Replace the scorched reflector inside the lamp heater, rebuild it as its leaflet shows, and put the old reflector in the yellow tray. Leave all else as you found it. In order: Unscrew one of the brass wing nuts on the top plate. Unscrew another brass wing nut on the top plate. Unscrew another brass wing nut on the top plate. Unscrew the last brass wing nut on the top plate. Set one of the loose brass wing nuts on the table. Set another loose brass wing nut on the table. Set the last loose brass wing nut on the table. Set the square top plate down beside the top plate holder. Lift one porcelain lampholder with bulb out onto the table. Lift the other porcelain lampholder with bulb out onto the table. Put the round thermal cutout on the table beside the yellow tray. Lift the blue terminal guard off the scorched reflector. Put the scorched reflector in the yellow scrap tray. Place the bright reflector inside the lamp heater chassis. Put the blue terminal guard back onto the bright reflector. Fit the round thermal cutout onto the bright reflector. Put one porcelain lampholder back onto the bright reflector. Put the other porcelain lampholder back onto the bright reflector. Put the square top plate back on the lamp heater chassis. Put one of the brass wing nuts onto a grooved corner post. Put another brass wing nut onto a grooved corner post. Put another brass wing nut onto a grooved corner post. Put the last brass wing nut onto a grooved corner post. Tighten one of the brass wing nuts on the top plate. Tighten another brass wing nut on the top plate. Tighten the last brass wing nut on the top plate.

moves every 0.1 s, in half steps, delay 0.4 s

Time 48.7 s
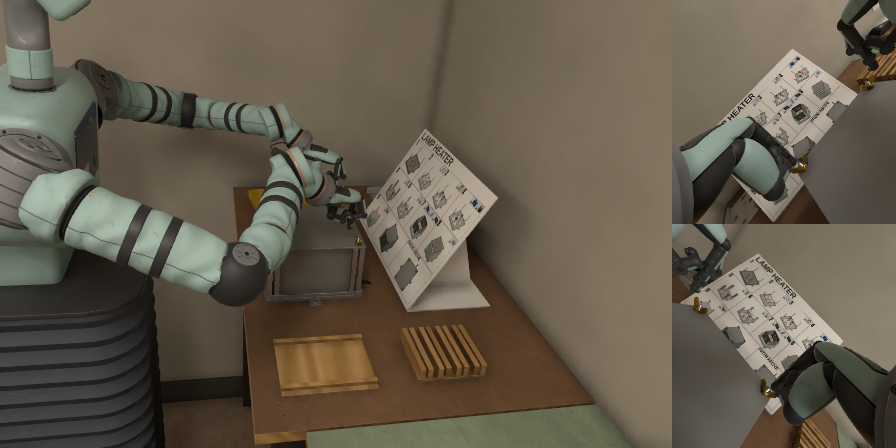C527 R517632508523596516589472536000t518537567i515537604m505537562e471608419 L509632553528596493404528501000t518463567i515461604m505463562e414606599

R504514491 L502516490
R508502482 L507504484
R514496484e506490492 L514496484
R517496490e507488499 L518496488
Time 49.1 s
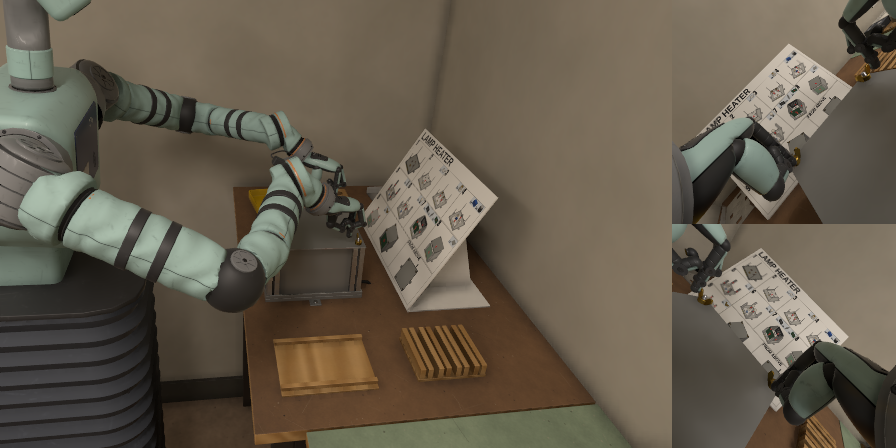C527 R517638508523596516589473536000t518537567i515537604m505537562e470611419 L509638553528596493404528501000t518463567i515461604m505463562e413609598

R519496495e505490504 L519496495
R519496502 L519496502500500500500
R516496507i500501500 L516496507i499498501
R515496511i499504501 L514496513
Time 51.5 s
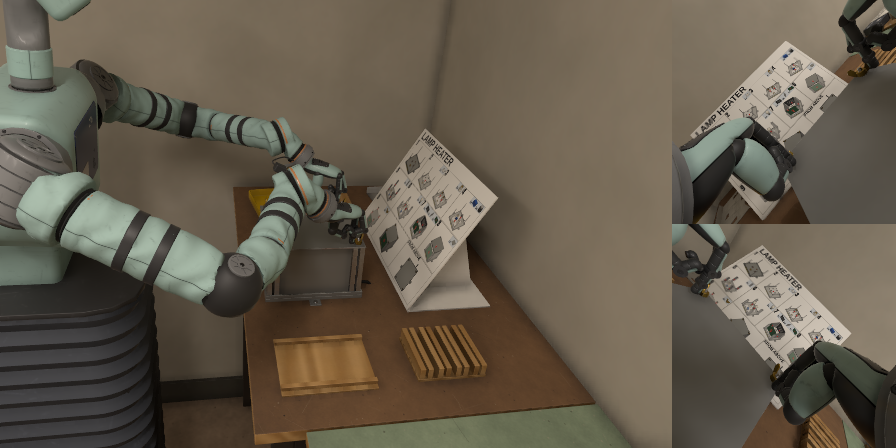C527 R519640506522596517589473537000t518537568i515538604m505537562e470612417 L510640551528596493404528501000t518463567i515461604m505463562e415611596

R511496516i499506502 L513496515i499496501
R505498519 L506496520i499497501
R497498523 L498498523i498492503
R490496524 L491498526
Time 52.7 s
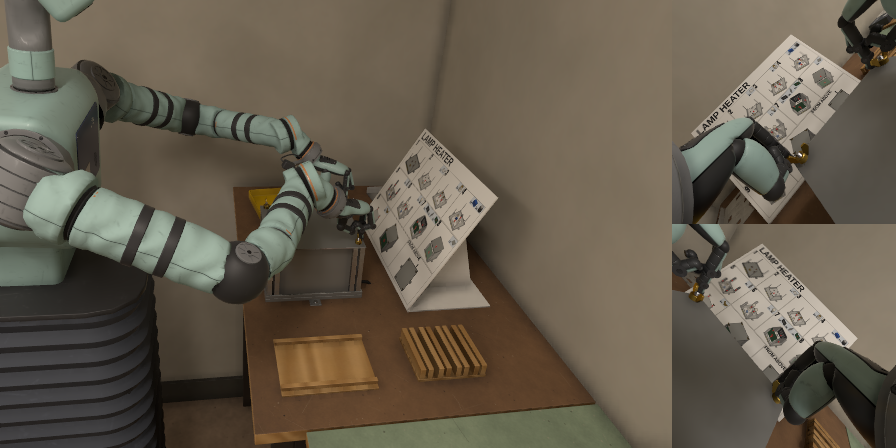C527 R522640512522596517589473537000t518537568i514542605m505537562e471610423 L514640557528596493404528501000t518463567i514455606m505463562e414610597

R500498476 L496496474
R506498476i500498499 L502496475i500503499
R513496480i500497499e505490489 L510496476i500502499
R519496482e505486493 L518496479
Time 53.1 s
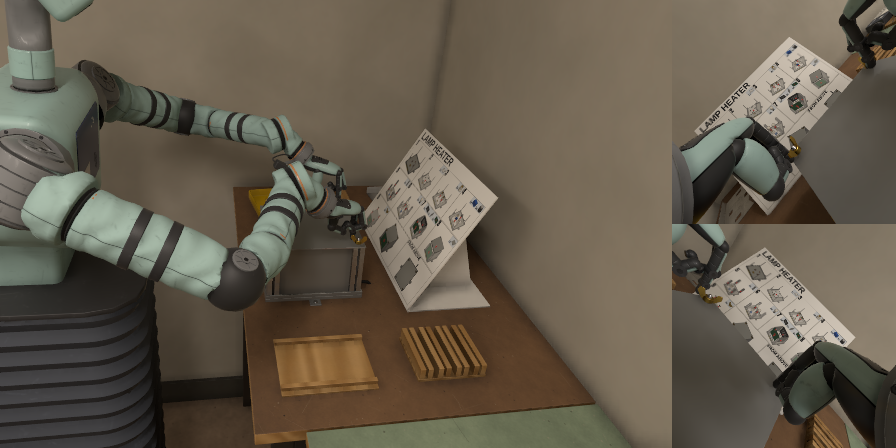C527 R518640510522596517589473537000t518537568i514543605m505537562e470612421 L510640556528596493404528501000t518463567i514455606m505463562e412610598

R525498489i500499499 L521498487i500499500
R526498496i500499499 L522498494i499496501
R522498505i500501500 L521498503i499495502
R518498510 L518498508i499494502
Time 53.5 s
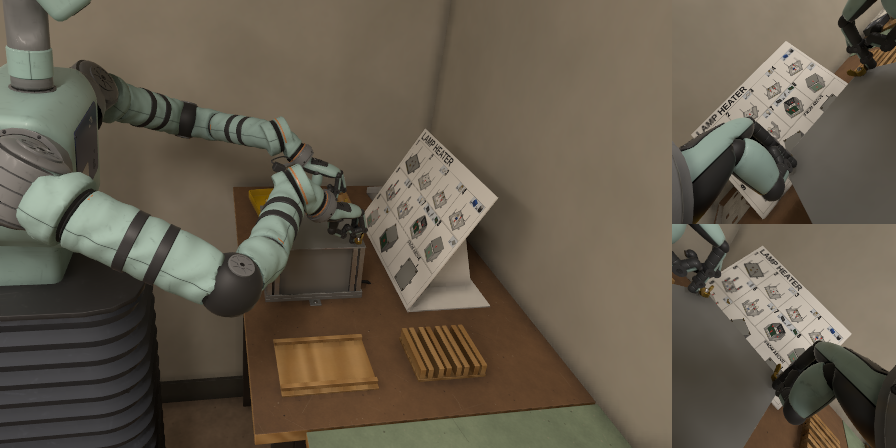C527 R519640506522596517589473537000t518537568i514540604m505537562e470612417 L510640551528596493404528501000t518463567i515464603m505463562e414611596

R513498515 L516498514i499494502
R507498518i499505503 L510498517
R498498523i499506503 L502498521i499494503
R490498524i499505502 L494498524i499494502
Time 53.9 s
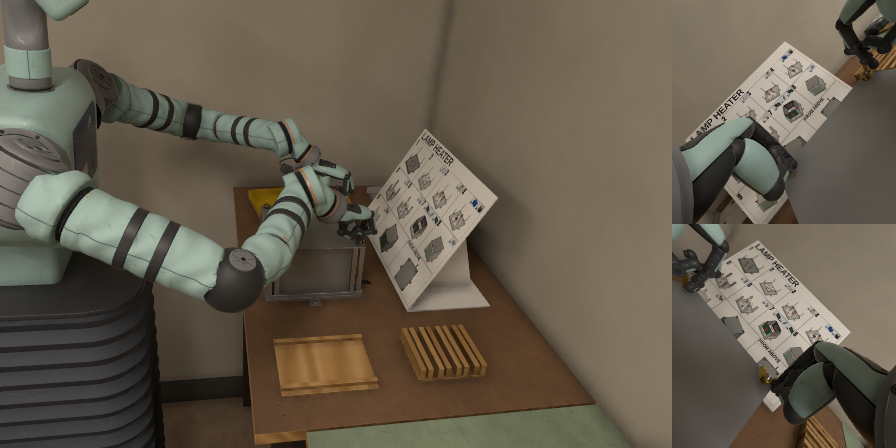C527 R524640506522596517589473537000t518537568i516534602m505537562e471610418 L514640550527596493404528501000t518463567i516466602m505463562e418611594

R482496521i499506502 L488498523i499500500
R476496516 L480496520i499499500
R472496509i499504501 L475496513i501505498
R471496502 L473496508i501507498
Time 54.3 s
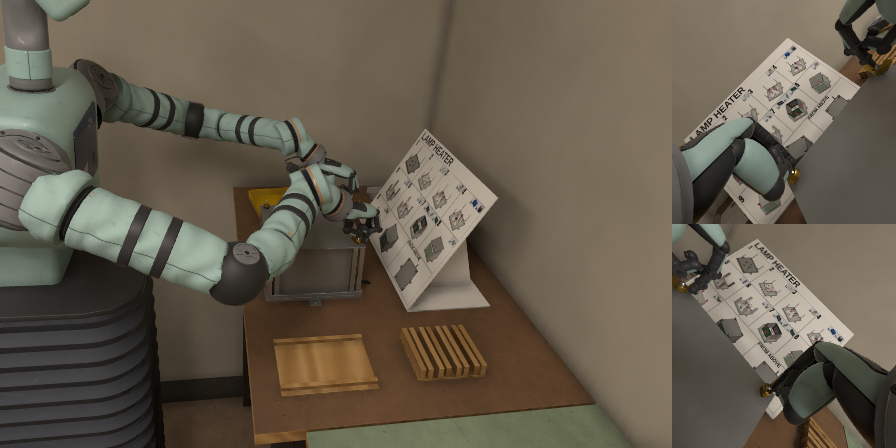C527 R526640509522596517589473537000t518537568i515538604m505537562e471609423 L517640553527596493404528501000t518463567i515461604m505463562e418610595

R472496494 L473496497i501509497
R474496489 L475496491i502509496
R481496483i500498499 L480496485i502509496
R488496477i500497499 L487494479
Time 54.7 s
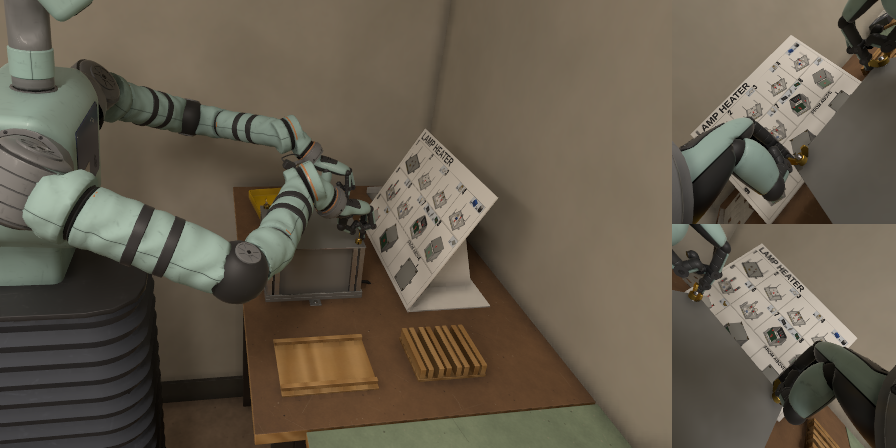C527 R522640512522596517589473537000t518537568i514544606m505537562e471610424 L514640557528596493404528501000t518463567i514457605m505463562e415610597

R498498475i500497499e502496481 L495496476i500504498
R506498476e503492484 L502496475i499497502
R513498480e503494488 L510496478i498493504
R518498484i500501500 L513496481
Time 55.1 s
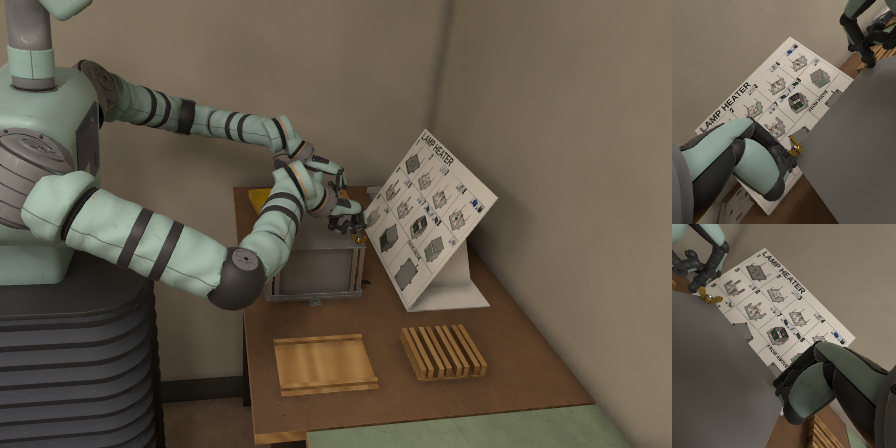C527 R518640510522596517589473537000t518537568i514544606m505537562e470612421 L510640556528596493404528501000t518463567i516466602m505463562e412610598

R522498490i500501500 L516498488i499495502
R521496496i500501500 L518498493
R520496504i499504501 L519496497
R516496507i499506502 L518496504
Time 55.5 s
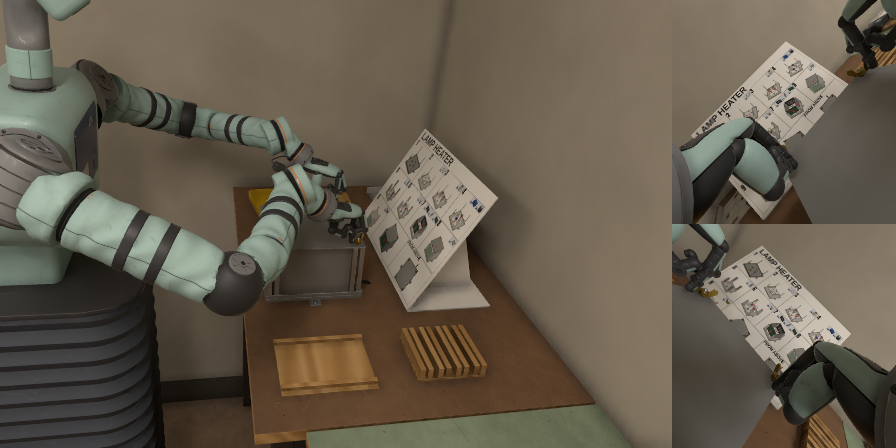C527 R519640506522596517589473537000t518537568i515539604m505537562e470611417 L510640551528596493404528501000t518463567i515465603m505463562e414611596

R511496505i498507502
L502496501
Ri499506502
Ri499504501
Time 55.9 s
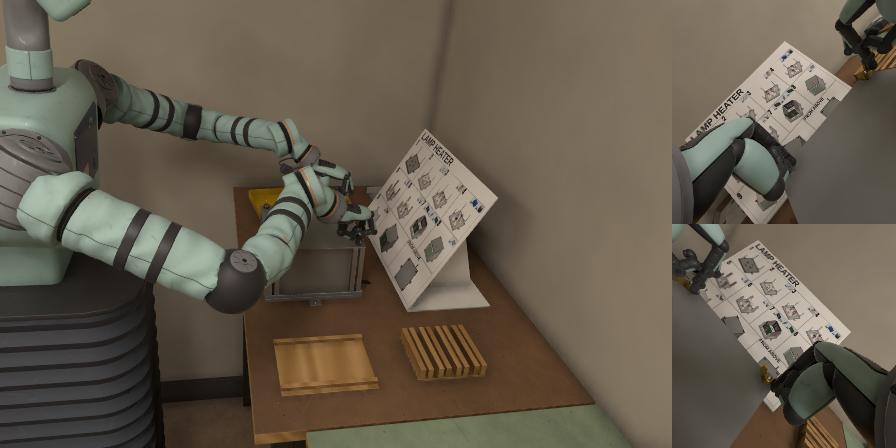C527 R523640506522596517589473537000t518536568i515536603m505537562e471610418 L514640550527596493404528501000t518463567i514460605m505463562e418612594

Ri499504501
Ri499505501 L499498497e500526485
Le497558466
Ri499504501 Le494572454
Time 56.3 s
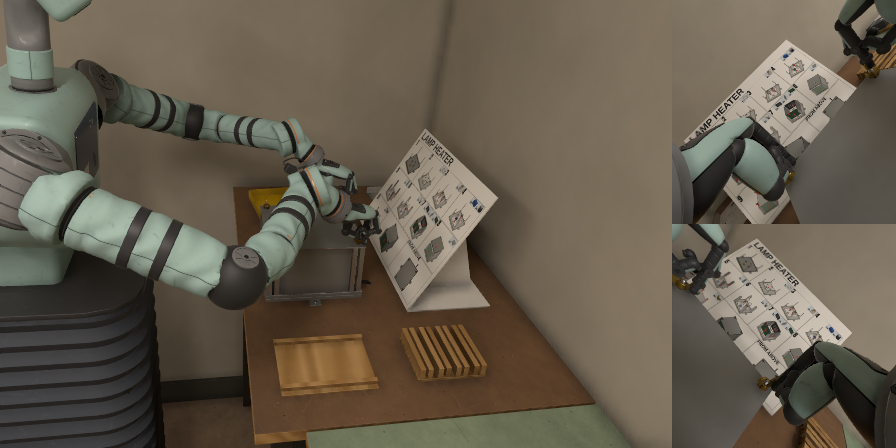C527 R525640506522596517589473537000t518537568i515539604m505537562e471610419 L516640551527596493404528501000t518463567i514460605m505463562e418611593

Ri499504501 L498496499e496570444
Ri499505501 Le500566436
R498496505 L501498503e501548448
R501496513 L504500511e504520476
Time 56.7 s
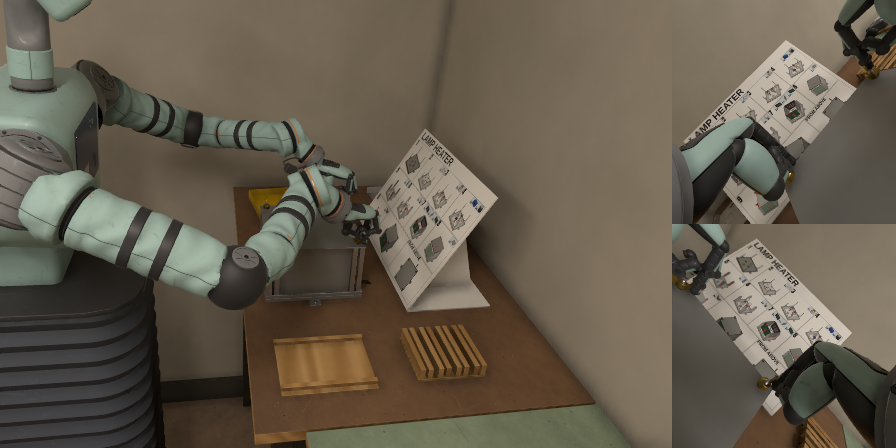C527 R525640506522596517589473537000t518537568i515539604m505537562e471610419 L516640550527596492404528501000t518463567i514460605m505463562e418617590

R500498520i499505501 L504498517
R495498522 L501498522
R489496521 L495498522
R483496519i499506501 L487498520
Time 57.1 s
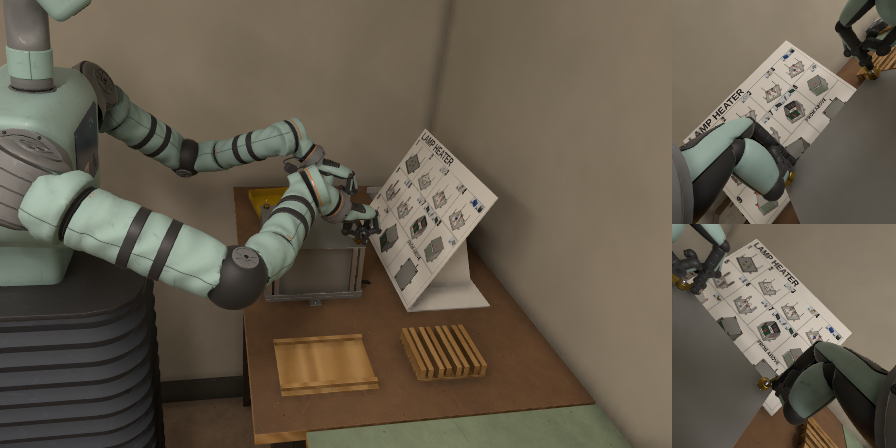C527 R525640507522596517589473537000t518537568i515539604m505537562e471609419 L516640551527596492404527501000t518463567i514460605m505463562e417631579

R477496512 L481496518
R473496508 L477496514
R471496501i499502500 L473496506
R473496492 L474496499i501503499
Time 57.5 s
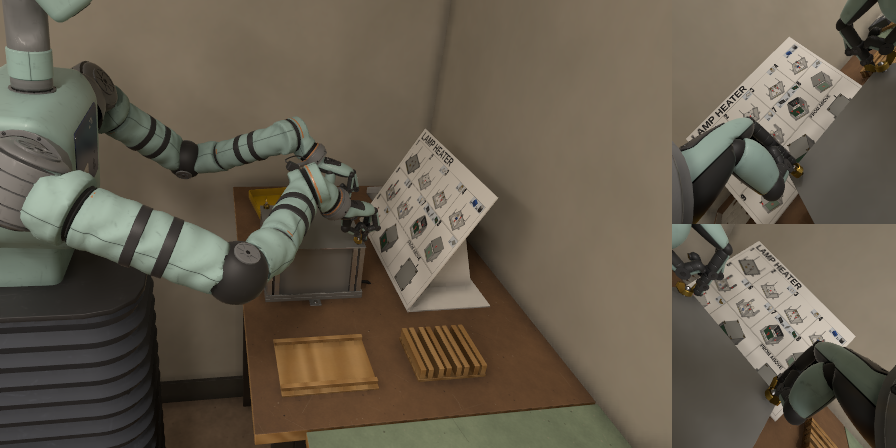C527 R525640510522596517589473537000t518537568i514541605m505537562e471610423 L517640554527596493404527501000t518463567i514460605m505463562e417631579

R478498486i500499499 L475496491i501504499
R485498480i500498499e501498483 L480494485
R493496477i500498499 L487496479i500504499
R500496476i500499499 L493496475i501506498
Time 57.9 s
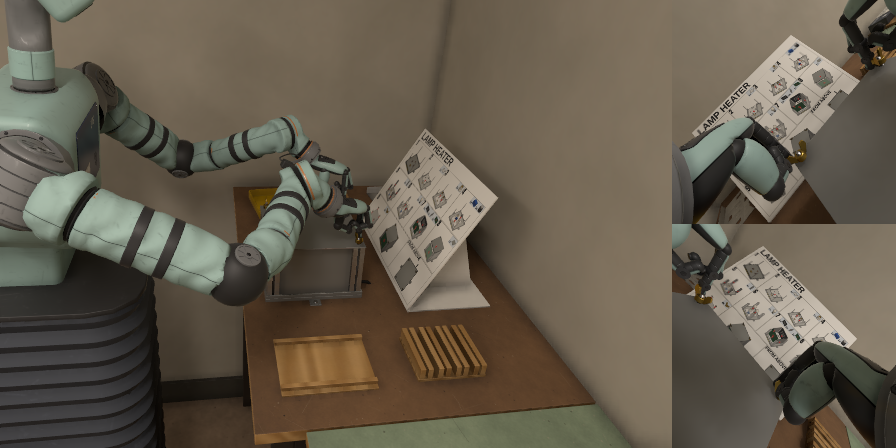C527 R521640512522596517589473537000t518537568i514545606m505537562e470611423 L513640557527596493404528501000t518463567i514456606m505463562e413632582

R509498475i500501499 L501496474
R515498480i499502500 L509496475i501505498
R520498485i499503500 L516498479
R524496491i499503500 L520498485i500501499
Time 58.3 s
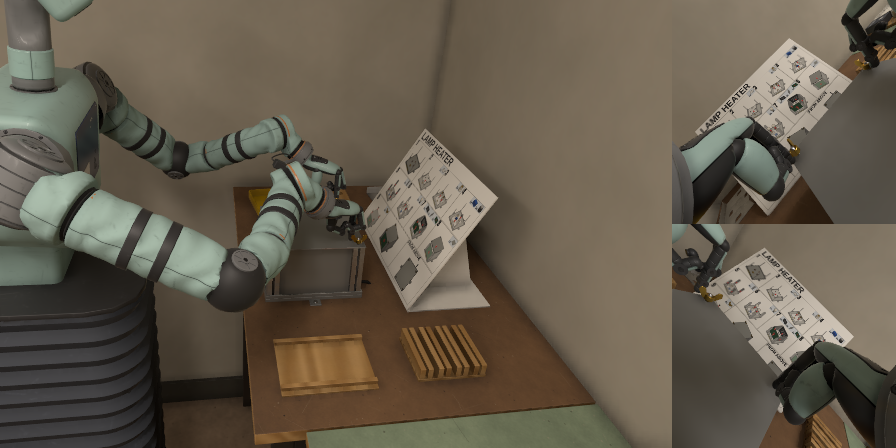C527 R518640508523596517589472537000t518537568i514540605m505537562e470612418 L509640555528596493404528501000t518463567i514458605m505463562e411633581

R523496497i499504500 L521498492i500499500
R522496505i499506501 L521498498i499497501
R517498512i499504501 L520498504i499495503
R510498517i500502501 L515498511i499494503
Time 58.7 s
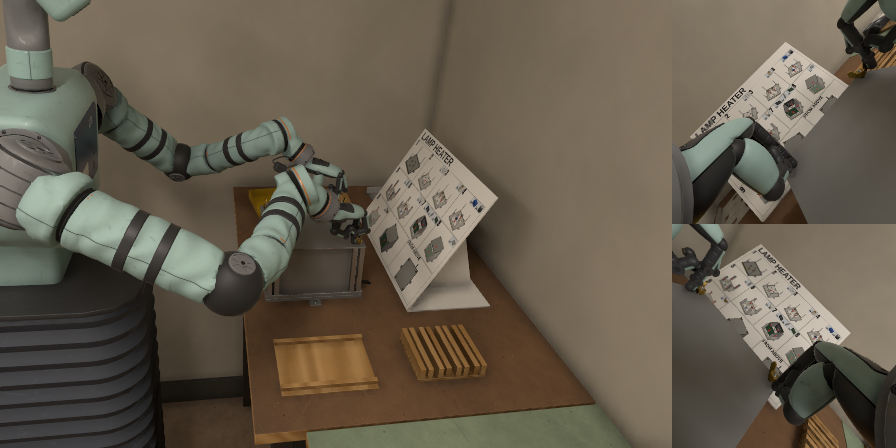C527 R520640506522596517589473537000t518537568i515538604m505537562e470611417 L511640551527596493404528501000t518463567i515465602m505463562e413633579

R503498519 L511498516i499494503
R496496518 L505498519i499494502
R488496517i499500500 L497498523i498494502
R483496514i500499500 L490498524i498494502
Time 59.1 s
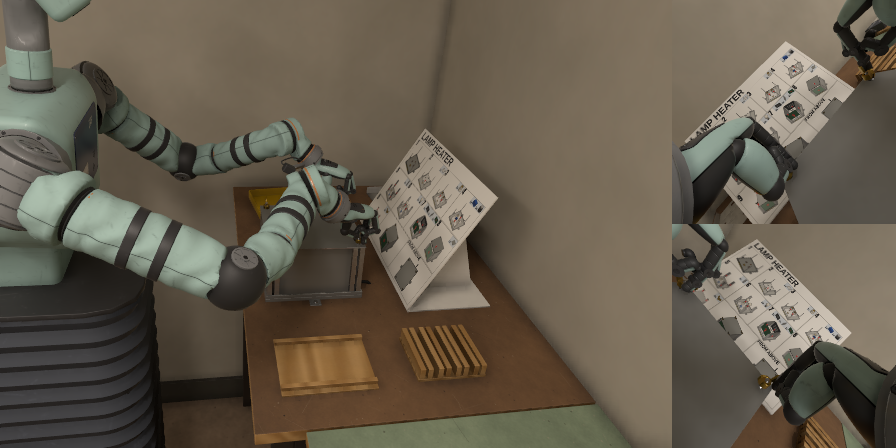C527 R525640506522596517589473537000t518537568i515539604m505537562e471609419 L515640550527596493404527501000t518463567i516467601m505463562e417632578

R478496510 L482498521i499495502
R475496507 L478496516i499495501
R474496500 L474496508i499498500
R475496491 L475496502
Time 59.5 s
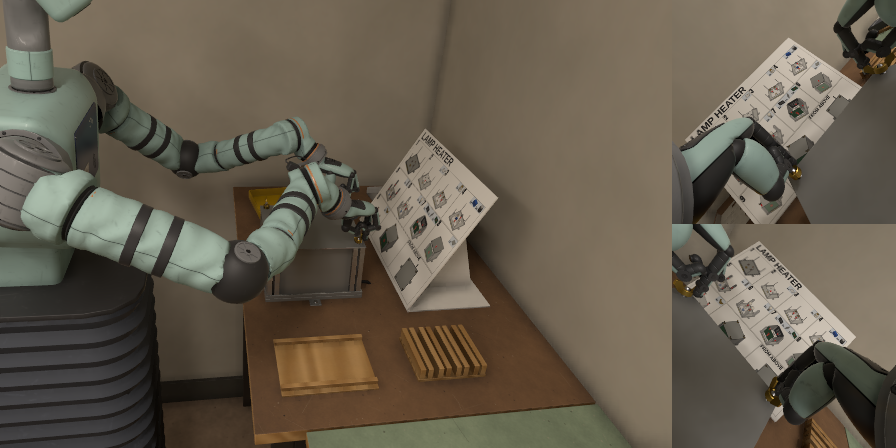C527 R525640510522596517589473537000t518537568i514541605m505537562e471609423 L517640553527596493404528501000t518463567i515462604m505463562e417631579

R480498485 L477496497
R488498484 L482498492i500501500
R494496484e501496487 L488498488i500501500
R498498486e503494488 L490496487
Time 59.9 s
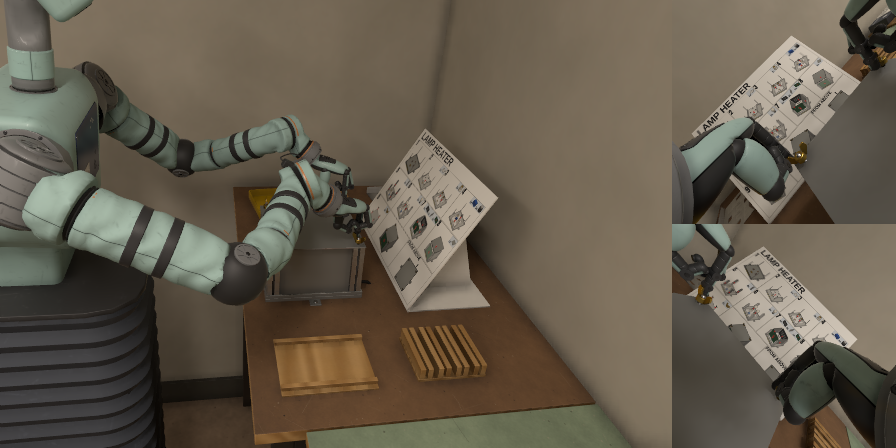C527 R520640512522596517589473537000t518537568i515540604m505537562e470611423 L513640557528596493404528501000t518463567i514456606m505463562e413631582

R499498487 L493496486
R501498487 L497498488
R500496489 L499496488
R501496492 L498496490
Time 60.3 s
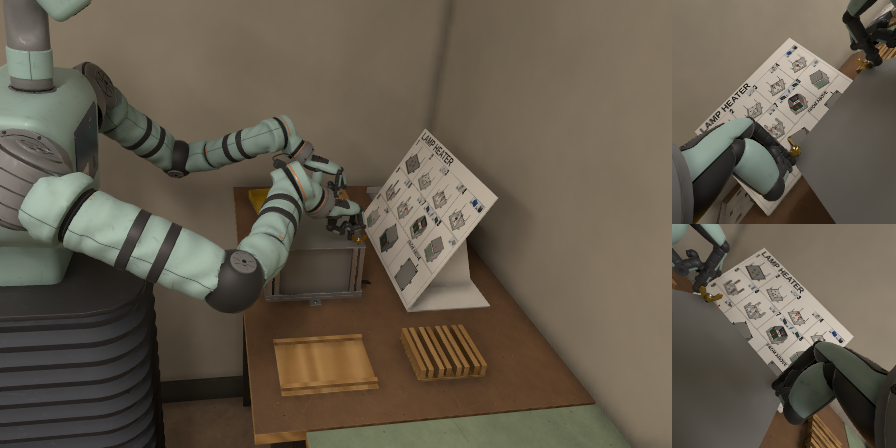C527 R517639509523596517589472537000t518537568i515540604m505537562e470612419 L509640555528596493404528501000t518463567i514460605m505463562e411632582

R501496494 L497494492
R495492496 L495492498
R490476498 L491478500
R486454498 L487454499
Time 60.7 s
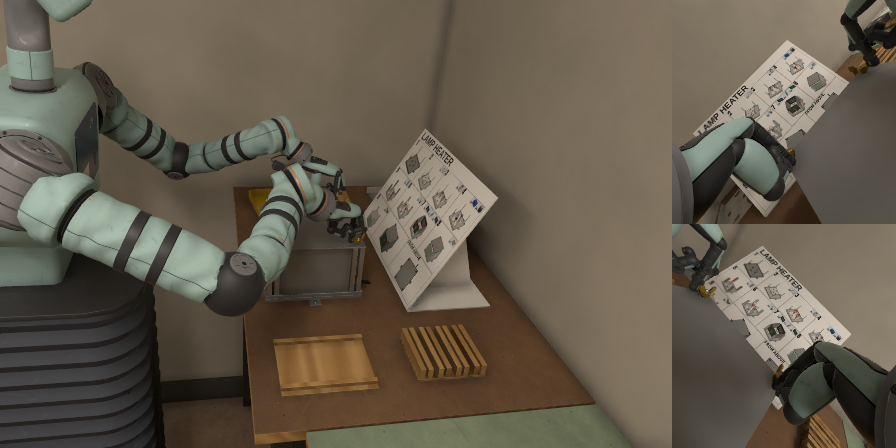C527 R518640507522596517589473537000t518537568i515540604m505537562e470612418 L509640553527596493404528501000t518463567i514460605m505463562e411633581

R463454495 L466452494
R429474488 L430474485
R406492485e489520484 L408492481
R398498484 L400498480
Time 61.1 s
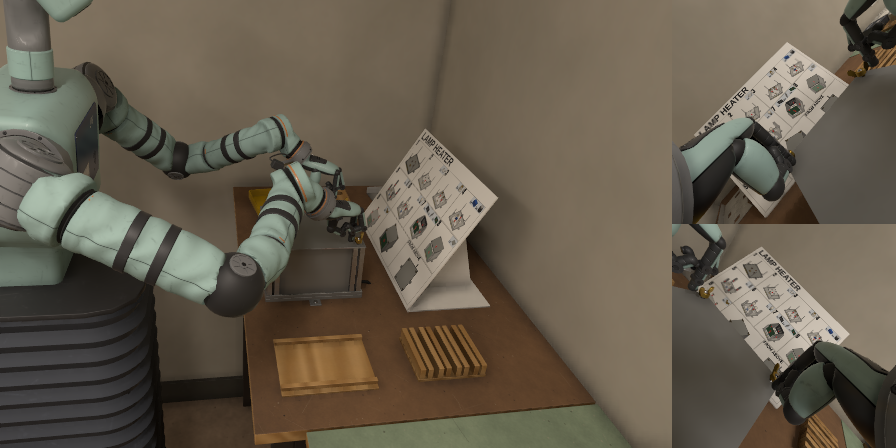C527 R517638506522596517589473537000t518537568i515540604m505537562e470611417 L508638553527596493404528501000t518463567i514460605m505463562e411633582

R400498484 L400498478
R400500484 L402500479e440516508
R406502485 L409500479e441516505
R414502486 L417500479e447534477
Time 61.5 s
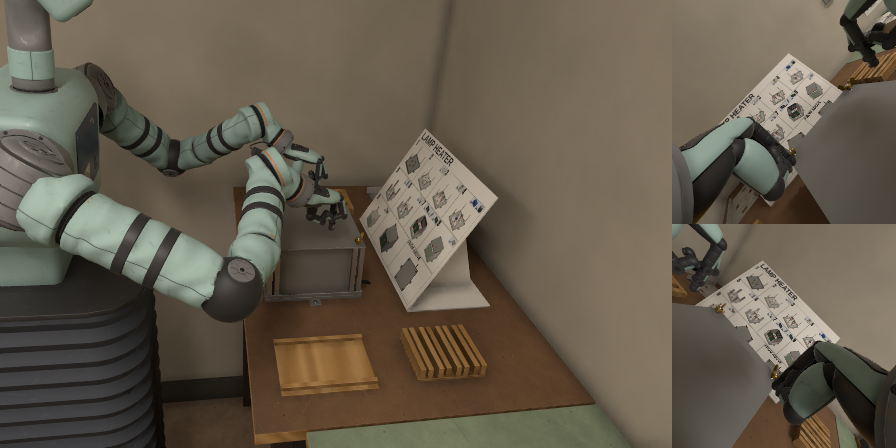C527 R504632504523596518589472537000t518537568i515540604m505537562e469612414 L495632550528596493404528501000t518463567i514460605m505463562e405633585

R435498489 L441498485e467578402
R466498494 L473496492e498598342
R488500497 L491502496e512566359
Le509526430
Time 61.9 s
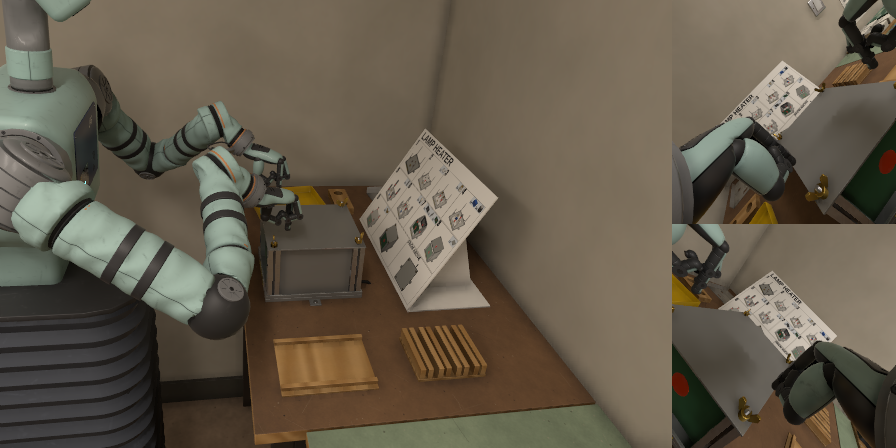C527 R483632501523596518589472537000t518537568i515540604m505537562e465620414 L474632546528596493404529501000t518463567i514460605m505463562e391637587

hold
hold
hold
hold
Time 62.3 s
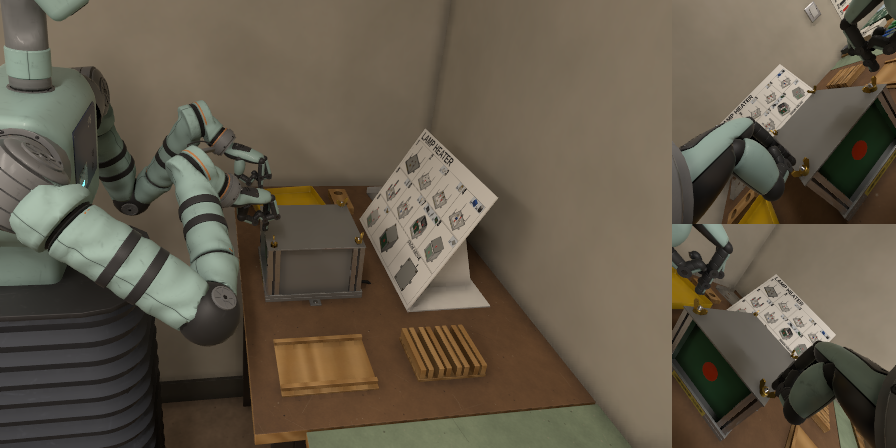C527 R474632499523596518589472537000t518537568i515540604m505537562e463624416 L466632544528596492404528501000t518463567i514460605m505463562e388653562

R497498497
R496496494
hold
hold
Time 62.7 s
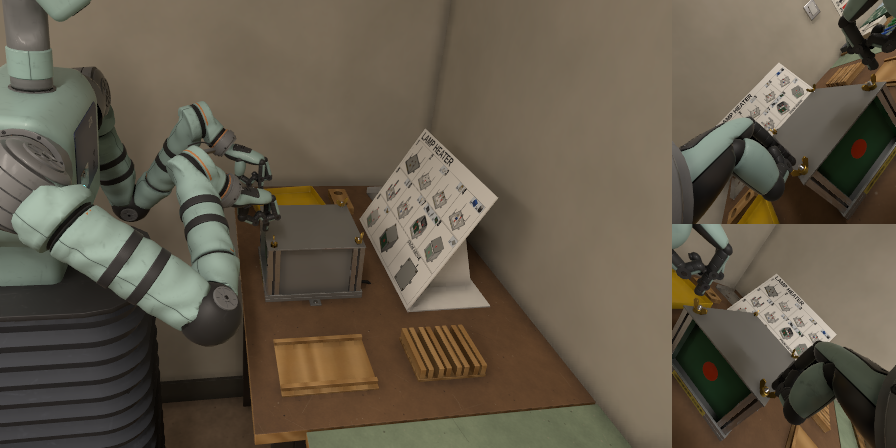C527 R474632500522596517589473537000t518537568i515540604m505537562e463624416 L467632544527596493404528501000t518463567i514460605m505463562e388653560

R498496499
hold
R498498499 L498498499
R500512500 L494510499e484506486
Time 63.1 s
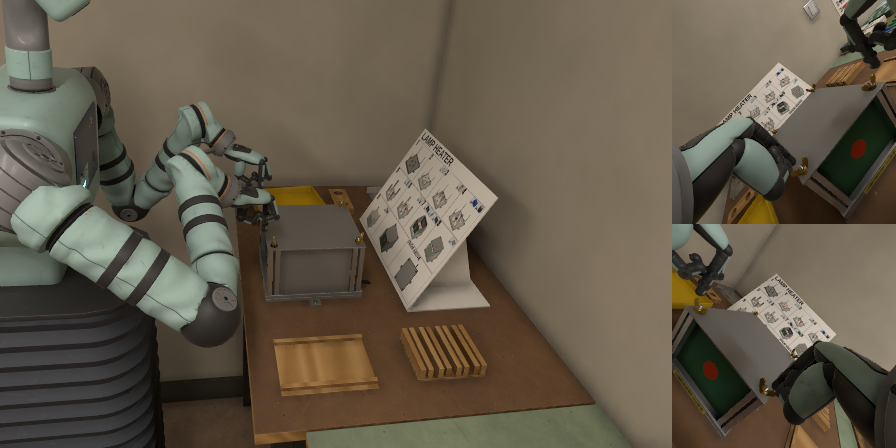C527 R474632499522596517589473537000t518537568i515540604m505537562e463624416 L467632544527596493404527501000t518463567i514460605m505463562e388653560

R499530502 L489526500e465510480
R497534501501502498500 L492532499e460510487
R498530499 L496530498
R503520493500500500500 L502516495
R508506486 L508504486
R514498484 L514498484
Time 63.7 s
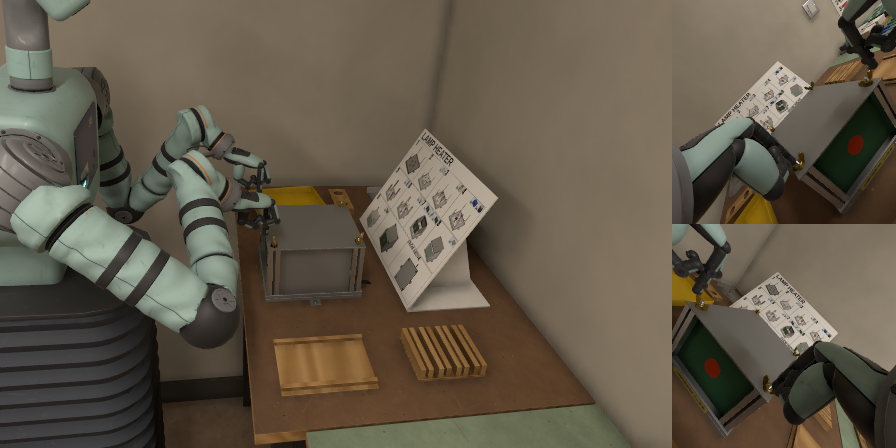C527 R474635499522596517589473537000t518537568i515540604m505537562e462625415 L466636544527596493404527501000t518463567i514460605m505463562e384655558

R517496490 L518496488
R521496496e511482490 L519496495
R519496502e511482494 L517496501
R519496506 L516498507
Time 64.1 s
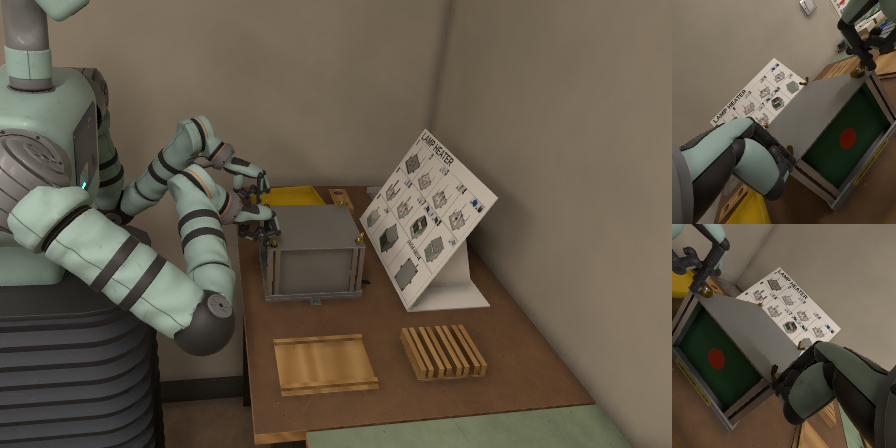C527 R475640498523596517589472536000t518537568i515540604m505537562e461625412 L466640543527596493404527501000t518463567i514460605m505463562e381656556

R518496510 L517498512
R512496516i499506502 L512498516
R506498520i498507503 L505498519i499495502
R498498523i498509503 L498498525i499494502
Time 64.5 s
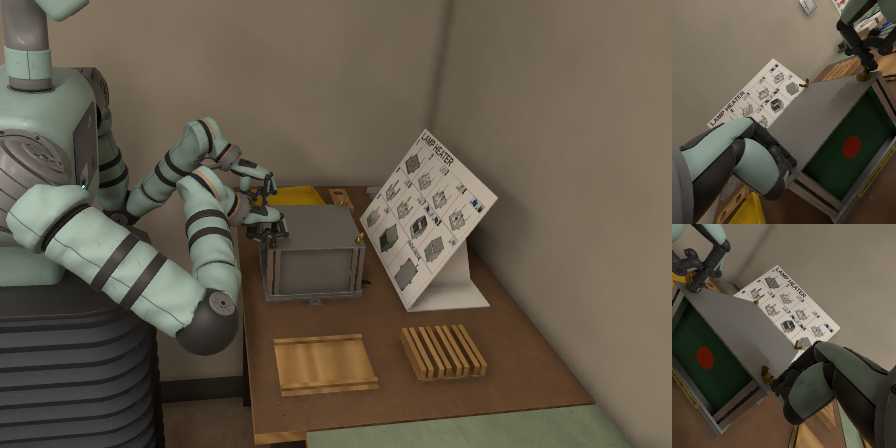C527 R479640497523596517589472536000t518537568i515536603m505537562e463622410 L470640542527596493404527501000t518463567i515463603m505463562e385655555

R491498525 L491498526i499494502
R482496521i499504501 L483498523
R476496516i499504501 L477498518
R473496508 L474498510
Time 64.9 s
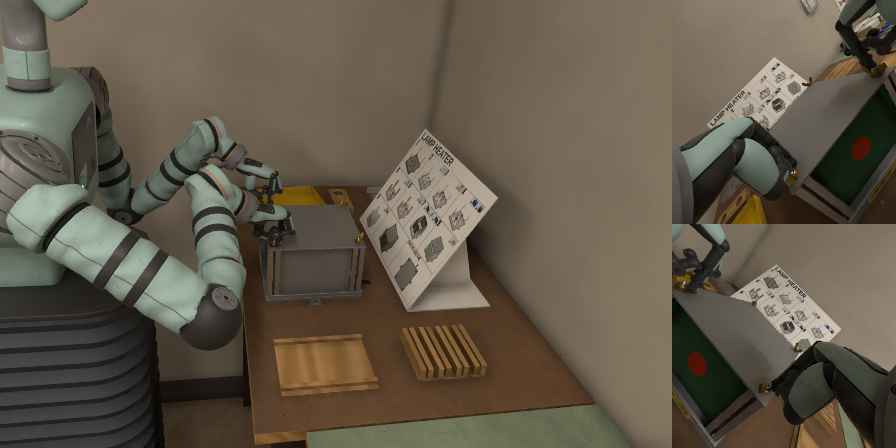C527 R482640499523596517589472536000t518537568i515538604m505537562e464621412 L473640544527596493404527501000t518463567i515462604m505463562e386654557

R471496501 L472498503i500501500
R472498494i500499500 L474496495
R477498488i500499500e498504495 L477496488i500504499
R482496481 L483496484i501505499
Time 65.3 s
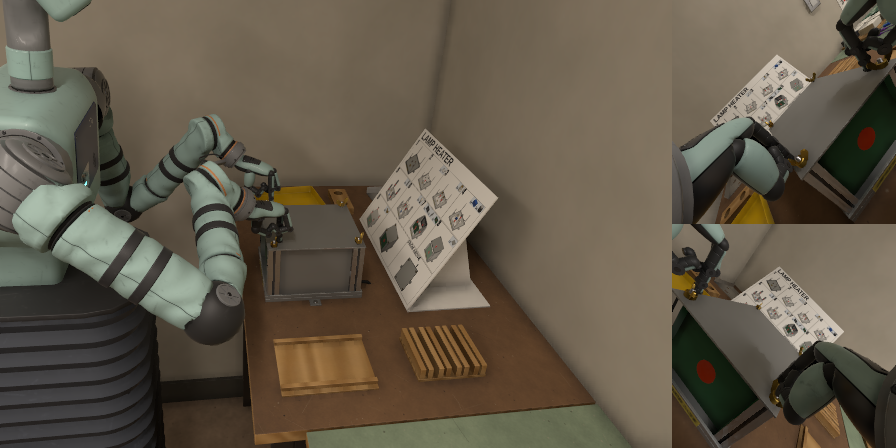C527 R480640503523596517589472536000t518537568i514543605m505537562e463623416 L471640548527596493404527501000t518463567i514454606m505463562e383654560

R488496477i500497499 L490496478i501506498
R498496475i500495499 L498496475i501506498
R506498472i500494498 L505494474i501506498
R514498478 L511494474i501506498
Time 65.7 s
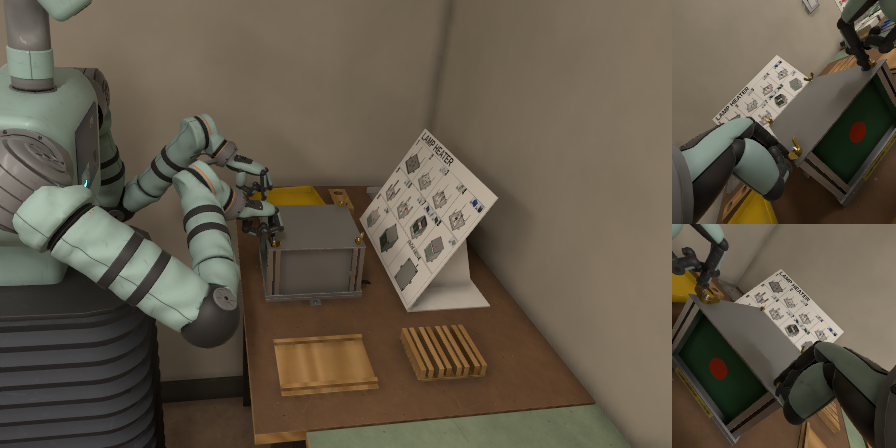C527 R476640503523596517589472536000t518537568i513547606m505537562e462625416 L466640548527596493404527501000t518463567i513452607m505463562e379655559

R521498483i500497499 L517496481i501505498e517502486
R524498491i500497499 L520498489i501504499
R524498500 L521498496
R522498505i500499500 L520498504
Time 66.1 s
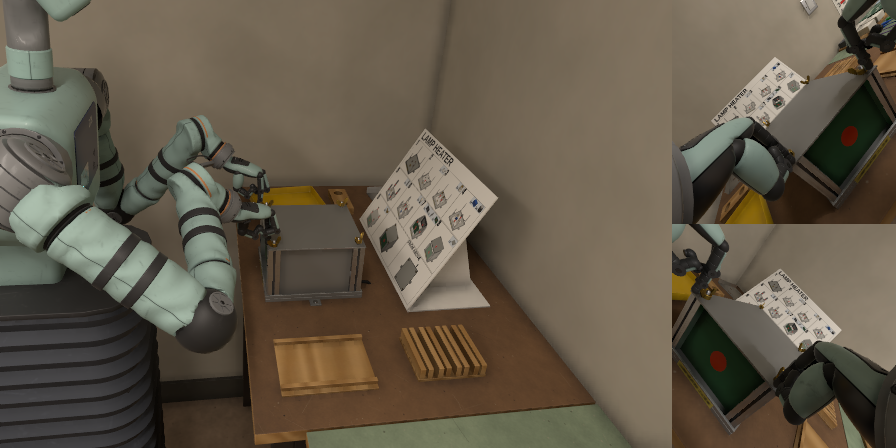C527 R475640499523596517589472536000t518537568i514543605m505537562e462625412 L466640544527596493404528501000t518463567i514459605m505463562e381655557

R519498511 L519498511
R512496516i499503502 L513498515i499498501
R506496520 L506498520i499497501
R498498523i499504501e506496520 L500498524i499496501
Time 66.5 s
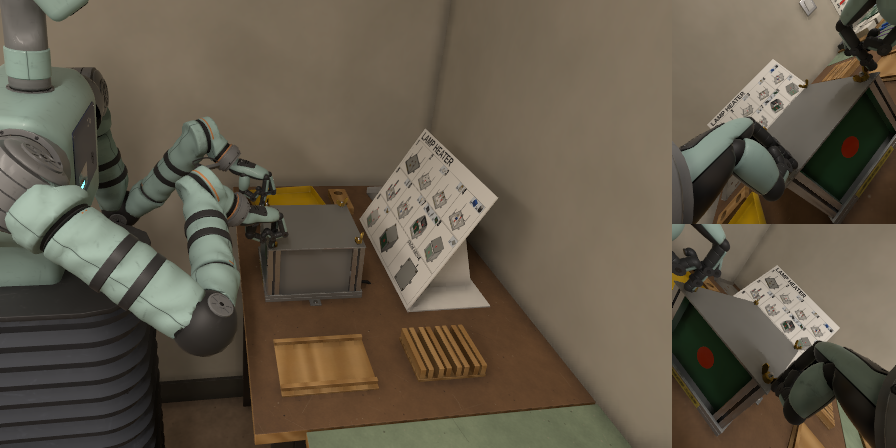C527 R479640497523596517589472536000t518537568i515535603m505537562e463623410 L470640541527596493404527501000t518463567i516467602m505463562e385655555

R490498524i499503501 L492498527i499497501
R481496522i499504501 L484498526i499497501
R476496520i499504501 L477500523i499497501
R470496513i499505501 L471500516i499496501
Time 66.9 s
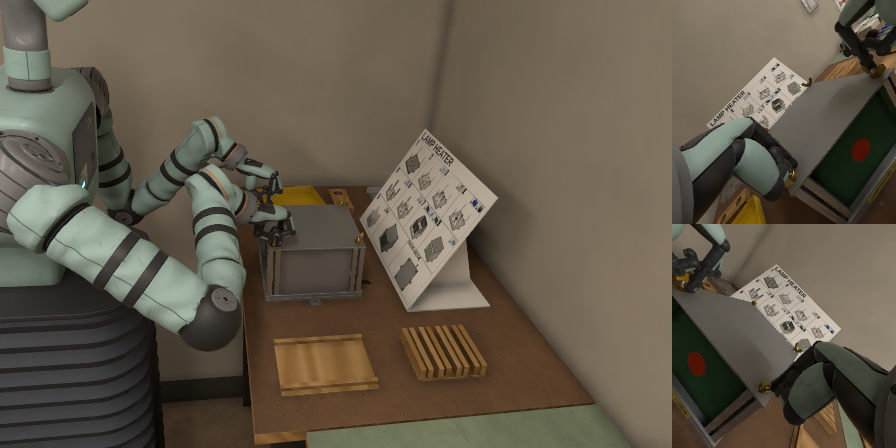C527 R482640499523596517589472536000t518537568i515536603m505537562e464622412 L473640543527596493404527501000t518464568i515465603m505463562e387655557

R470496504i499503501 L470496509i499498500
R472496494 L472496499i499500500
R475496487i500501500 L476496490
R482496481 L483496484i500502499
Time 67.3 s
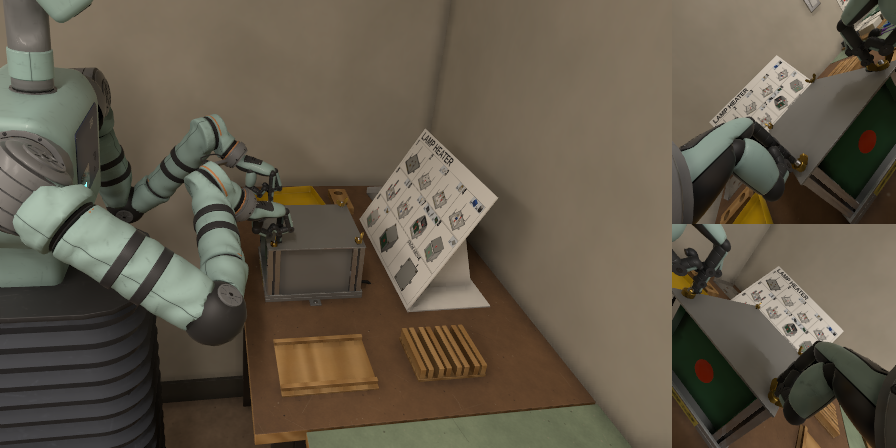C527 R481640503523596517589472536000t518537568i514540605m505537562e464623416 L472640547527596493404527501000t518463567i514458605m505463562e384654559

R490498478i501496499 L487496479i500503499
R497498477i500496499 L495496476i500503499
R503498477i500496499e503490477 L502496475i500503499
R511498479 L510496478i500503499
